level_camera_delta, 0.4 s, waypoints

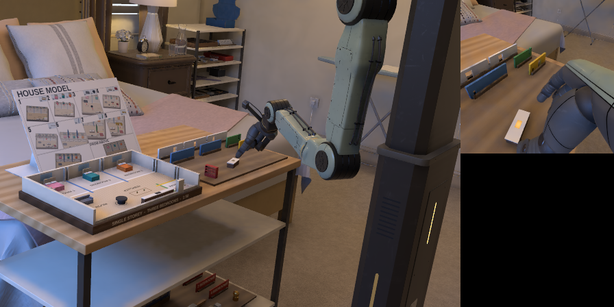R 104 586 1913, -48 86 18, 34 0 94, 49, tips 20 9 148, 19 103 150, 8 53 89, -13 48 79. Base. Camera 658, 3 30 95, 100 -10 0

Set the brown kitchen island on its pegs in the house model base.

R472540510500500500501t500501500i500500500m500500499r500501499 B500500500
